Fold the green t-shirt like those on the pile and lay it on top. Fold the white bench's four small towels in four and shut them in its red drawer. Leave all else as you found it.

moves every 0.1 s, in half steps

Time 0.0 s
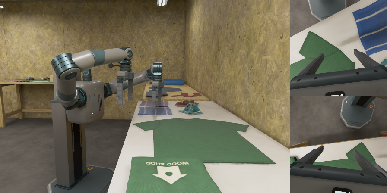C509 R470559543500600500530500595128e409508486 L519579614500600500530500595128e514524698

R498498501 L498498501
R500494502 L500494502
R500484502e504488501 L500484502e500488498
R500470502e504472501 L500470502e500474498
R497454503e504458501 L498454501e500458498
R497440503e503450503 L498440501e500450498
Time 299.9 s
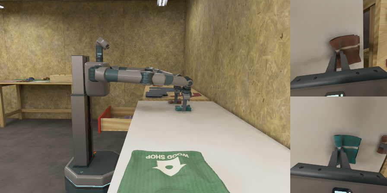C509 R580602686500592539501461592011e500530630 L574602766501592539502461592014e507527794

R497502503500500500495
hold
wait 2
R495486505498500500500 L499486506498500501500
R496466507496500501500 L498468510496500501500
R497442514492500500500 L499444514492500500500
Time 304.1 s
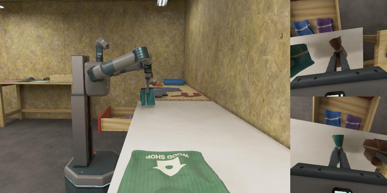C509 R503569709500600509502491600009e489489620 L504569758500600509502491600014e493508836

Re501496504
hold
hold
hold
hold
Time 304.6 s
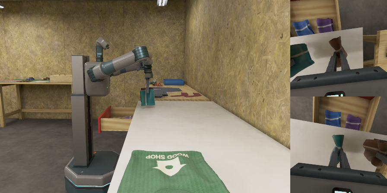C509 R503569708500600509502491600009e489488620 L504569758500600509502491600014e493508836

hold
hold
B497500500
B490500500
B478500500
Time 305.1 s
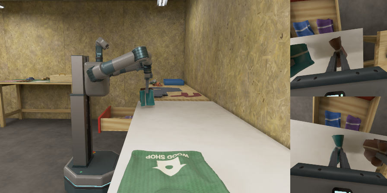C509 R501569709499600509502491600009e487488620 L502569758500600509502491600014e491508836

B466500500
B455500500
B447500500
L498498500498500500500 B441500500
B438500500
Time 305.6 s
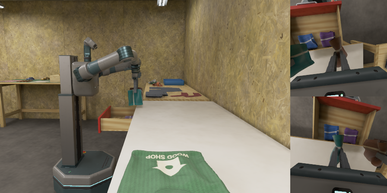C509 R472569709500600509502491600009e462488620 L474569759500600509502491600014e466508836

B437500500
B438500500
B441500500
B447500500
B455500500
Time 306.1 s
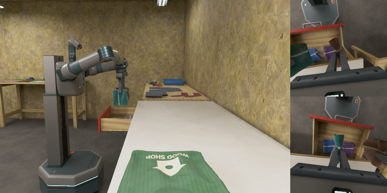C509 R440569710500600509502491600009e429488621 L441568759500600509502491600014e433508837

B464500500
B476500500
B488500500
hold
hold
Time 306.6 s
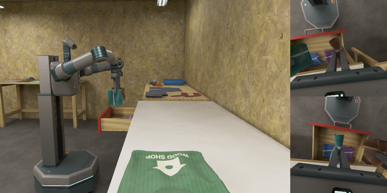C509 R432569710500600509502491600009e418489621 L433569759500600509502491600014e421508837

hold
hold
hold
hold
hold
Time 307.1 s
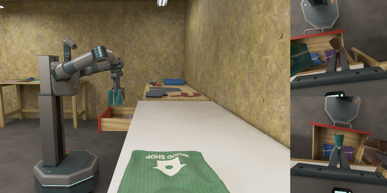C509 R432569710500600509501491600009e418488621 L433569759500600509502491600014e422508837

hold
hold
L496498499
hold
hold
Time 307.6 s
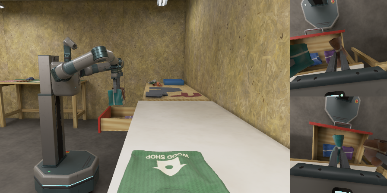C509 R432569710500600509502491600009e418488621 L433569759500600509502491600014e422508837

hold
hold
hold
hold
hold
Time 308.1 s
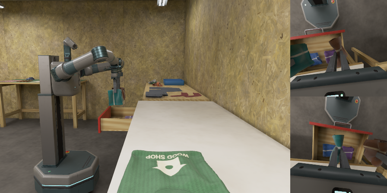C509 R432569710500600509502491600009e418488621 L433569759500600509502491600014e422508837

hold
R498510500 L496510499
R496522499 L496522499
R494538500 L494538499
R494548500 L494548499
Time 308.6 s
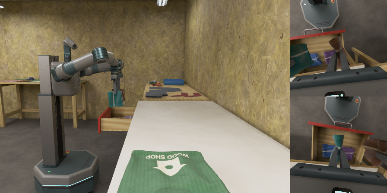C509 R431573710500600509502491600009e419490621 L432573759500600509502491600014e422510837

R493554502 L492554498
R493556502 L492556498
R493556502e515530508 L490556500
R491556502e513530505 L490556500
R491556502500500498500e512532503 L489554501500500500500
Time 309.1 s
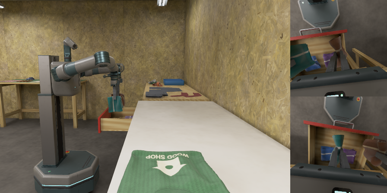C509 R430585710500600509501491600009e421497622 L431585759500600509502491600014e423518837

R489556503502500499500e511538499 L489556501502500499500
R489556503506500500500e508542494 L489556503506500500500
R488554505508500500500 L490556506508500500500
R490554506510500500500 L490554508510500500500
R492556508511500499500 L492554508511500499500
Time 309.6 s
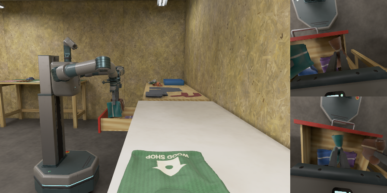C509 R428598711500599514501486599009e423505621 L429598760500599514502486599014e424525835

R492556508513500499500 L492554508513500499500
R492556506515500500500 L492556506515500500500
R493554502517500498500 L495556503517500498500
R495554497519500499500e484560459 L497554497519500499500
R496548483516500500500e477548451 L496548483517500498500e523524440
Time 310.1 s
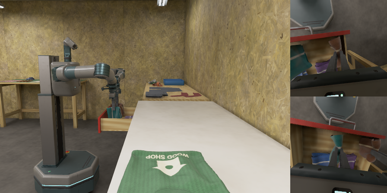C509 R427610712500597525501475597009e422517616 L428610761500597525501475597014e427531829

R496540468513500499500 L496540468
R496534458 L496534458506500500490
R495532453 L495532453
R497532454502500500500 L498532452500500500494
R497532454 L497532454500500500494
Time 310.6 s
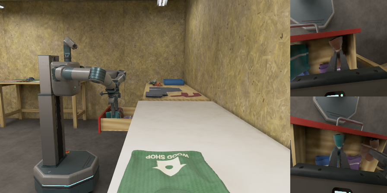C509 R427618703500596529501471596009e416524606 L428618752500596529501471596012e431536816

R497534456 L497534456500500500494
R496536458 L496536458498502500500
R498540460498500500500 L496540458
R497542462496500499500e488518489 L497542462494500499500
R497542462492500500500 L497542462492500498500
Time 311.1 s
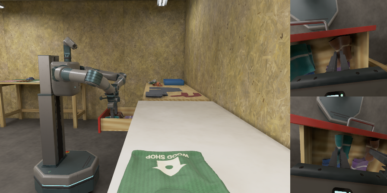C509 R427625695500596528501472596009e412528599 L428625743500596528502472596012e433543808

R497542464490500500500 L497542464490500500500
R497542464487500501500 L497544464487500501500
R498542467485500500500 L498544467485500500500
R499536473485500500500 L497538472485500500500
R499528481488500499500 L499528481486500499500
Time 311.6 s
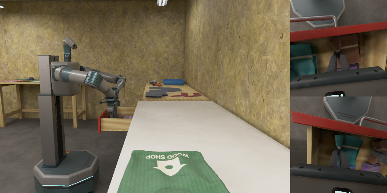C509 R427635687500598519501481598009e412531599 L428635736500598519501481598012e432550805

R498516491490500500500 L498516491
R497508495 L499506496
hold
hold
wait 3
R497500495498500500510 L499500498498500501510
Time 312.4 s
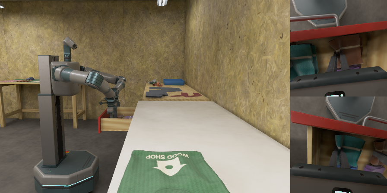C509 R427637686500599516501484599009e413532601 L428637735501599516501484599012e431552806

R498500491498500500520 L498500493498500501517
R497500487 L499500489e503496495
R499500487496500501509 L497500487496500499509
R497500487 L497500487
R497500487496500501505 L497500487494500499505
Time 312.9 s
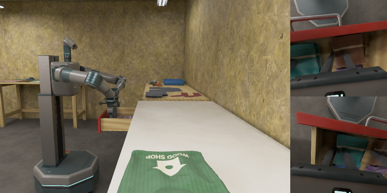C509 R427637684500599514501486599038e412532600 L428637733500599515501485599038e432552805

R499500489 L499498489
R498498491496500499500 L500498494496500501500
R499490496 L499492496
R499482498 L498482500
R498466500e501476502 L498466500
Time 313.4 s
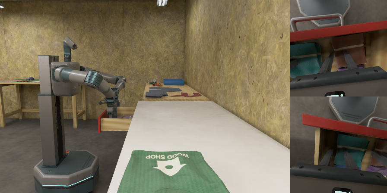C509 R427636682500599512501488599043e412531599 L428636731500599513501487599043e432552805

R498450501e500462498 L500450500
R500432502 L500434500
R498420501 L498422501
R498410501 L498410501
R498406501 L498404501
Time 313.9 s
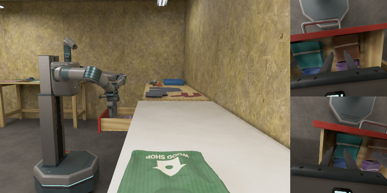C509 R427622682501599512501488599043e410522597 L428622731500599512501488599043e433544806

R498408501 L498408501
R500416502e490448498 L498416501
R500432502 L498434501
R498450501 L498450501
R498470501 L500470502
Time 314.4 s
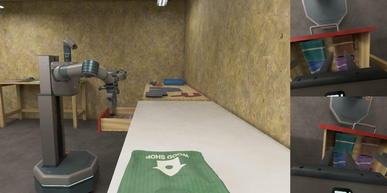C509 R427606682500599512501488599043e408511596 L428606731500599512501488599043e434534807

hold
hold
hold
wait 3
R499500504
hold
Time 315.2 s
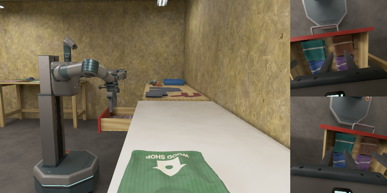C509 R427605682500599512501488599043e407511595 L428604731500599512501488599043e434533807

hold
R500498502
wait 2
R490496508498508501500 L499488520498500500500e496486524
R482492516498518501497 L502476540496500499500
R471490526498528501500 L506460565492500500500
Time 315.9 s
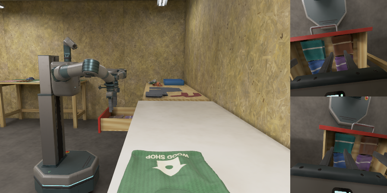C509 R426604683500599512505488599040e408510597 L428603733500599512501488599043e434531810

R463488532495534503500 L506452582490500500500
R460488535495536503500 L508448593490500500500
R460488535495538503500 L509450597490500500503
R460490535497540503500e527488540 L506454598489500501500
R460492535497540503497 L506456600491500502500
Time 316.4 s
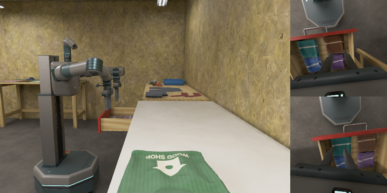C509 R419602689501600509529491595040e413508604 L430594750501600505501495600043e425526834

R462494536498540501500 L506458600491500502500
R465496534498540501500 L505460602492500500505
R467498535498540500500 L505462602492500500500
R467498535500540500500 L505462602492500500500
R466500537500538500500 L505464602492500500500
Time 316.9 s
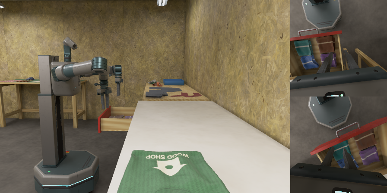C509 R411602697503600506558493581037e419507613 L431585774500600497501503600048e409523857

R468502537500540502497e528502552 L504468600492500500500
R468502537500540502500 L503474585494500500500
R470502538500540500500 L500480566494500500500
R472502538500540500500 L500488539e467494525
R472504536500540500500
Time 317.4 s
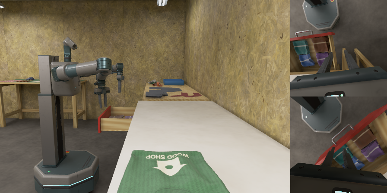C509 R405602705504600505579494561034e425508625 L432580791500600491501509600048e393523871

R472506536498540500500
R473508534498540500496
R475506533500540500500
R475506533500540500497
R476508531500540500500e516514553
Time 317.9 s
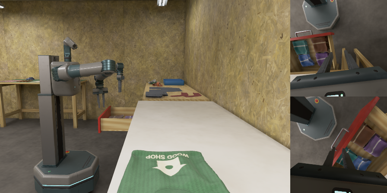C509 R400604713505600503593494535029e430511638 L432580791500600491501509600048e393522872

R478512530500540498500
R479520528501544496500
R481530528500544494500
R482540522500538494500
R484550515501528494500
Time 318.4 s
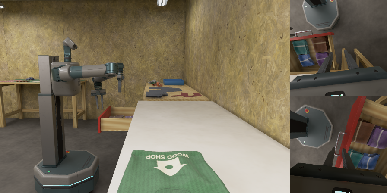C509 R395609719508600500600492506029e433517651 L432580791500600491501509600048e393523872

R488560507501516496500
R489570501e504562516 Le502500499
R496572499
R500570498
R502564499
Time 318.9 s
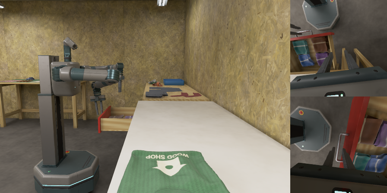C509 R394622720510600500600490498029e434530654 L432580791500600491501509600048e393523872

R502556499
R502546499
R502534499
R500520498
hold
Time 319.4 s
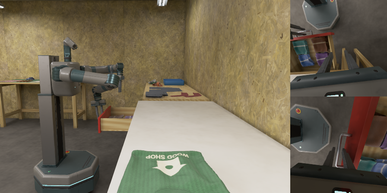C509 R395632720510600500600490499029e433539654 L432580791500600491501509600048e393523872

hold
R498500500500500500471
hold
hold
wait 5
L497498495
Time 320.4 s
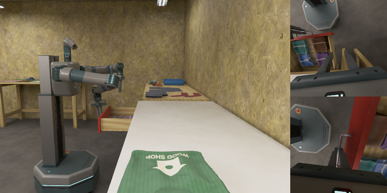C509 R395633720509600500600491499012e433539654 L432580791500600491501509600048e393523872

hold
hold
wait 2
R506498500500500498500
R516498500e500486498
R529498499500500494500
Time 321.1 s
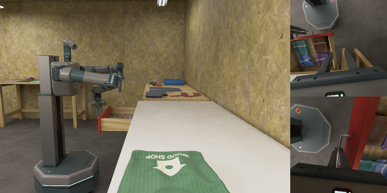C509 R395633720509600500600491499012e433539654 L431580791500600491501509600048e393523871

R544498499500500492500
R558498498501500488500
R570498499500500485500
R579498497500500485500
R585498499500500484500
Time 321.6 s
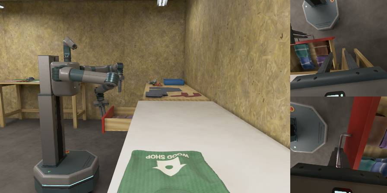C509 R404633720514599499599486499012e433535651 L431580791500600491501509600048e393523871

R591498498500500482500e500476482
R596498497500500482500e500476485
R597498498500500482500e499478487
R597498498500500482500e499482487
R597498498500500482500
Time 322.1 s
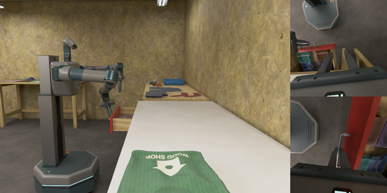C509 R422633719523597499597477499012e433531648 L431580791500600491501509600048e393522871

R597496498501500480500
R597496498501500480500
R597496498500500482500
R596496497500500482500e499494496
R593496499500500482500e500490498
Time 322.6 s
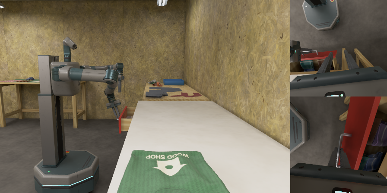C509 R440633719533594499594467499012e433529646 L431580791500600491501509600048e393522872

R591496498500500482500
R589496498500500482500
R585496499500500484500
R583496498500500484500
R577496499501500486500
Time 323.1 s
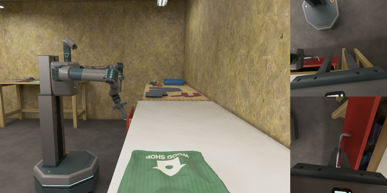C509 R456633718542591499591458499012e433529646 L431580791500600491501509600048e393522872

R570496499501500488500
R562496499500500490500e501500504
R556496500e502494509
R549496500e501498504
R545496501e501500504
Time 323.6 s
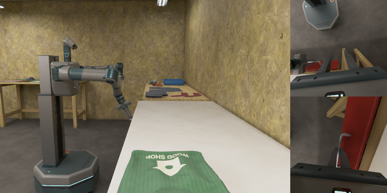C509 R467633718545589499589455499012e433528646 L431580791500600491501509600048e393522872

R539496501e501500504
R534496502
R529496501
R524496502
hold
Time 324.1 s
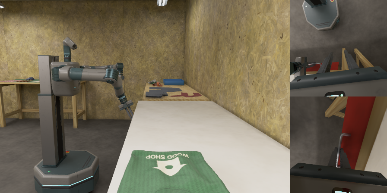C509 R472633718545589499589455499012e433528647 L431580791500600491501509600048e393523872

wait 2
R508496502
R500496502501500496516
hold
R498498501
hold
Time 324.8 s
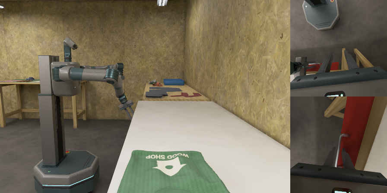C509 R472633719546589499589454499028e433528647 L432580791500600491501509600048e393523872

R495494497 L497496497500500500506
R488478497
R480458499 L498498500500500500507
R467436500
R455424499500498500509 L498498500500500500506
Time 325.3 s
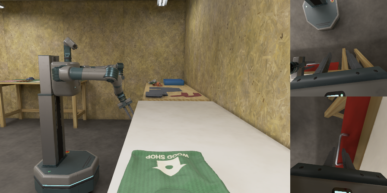C509 R469627718547588499588453498028e433525646 L432580791500600491501509600060e393523872

R446416493499498504500e493434480
R442414485500496508514e489428479 L499498498502500500507
R438416476499496514500
R434420467498492518512 L499498498500500498506
R434424461495490519500
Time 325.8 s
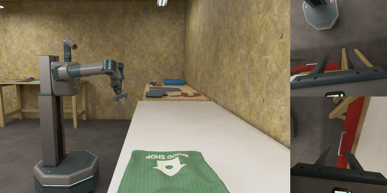C509 R457610715541591500591459501063e430510639 L432580791500600491501509600079e393522871

R434426459495490521511 L497498497500500500506
R433430456495488521500
R434434452495484521511 L498498500500500500506
R433440446495480519500e461448441
R433442440495478519511 L498498500500500500506
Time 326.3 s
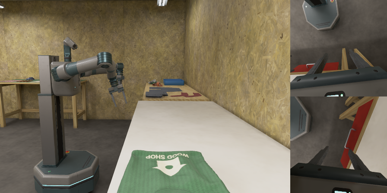C509 R444595705528596500595472513085e424497627 L432580791500600491501509600091e393522872

R434444436495474519500
R434448434495472521504 L499498498500500500503
R445458441496476517500
R456470452497482514500
R474484471496488507500
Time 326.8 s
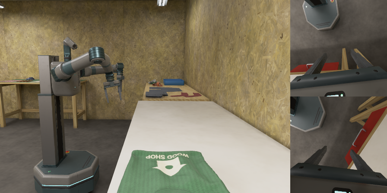C509 R432585693516599501594485530100e414490613 L432580791500600491501509600100e393523872

R487492486
L498498500
R498498500500500502500
hold
hold
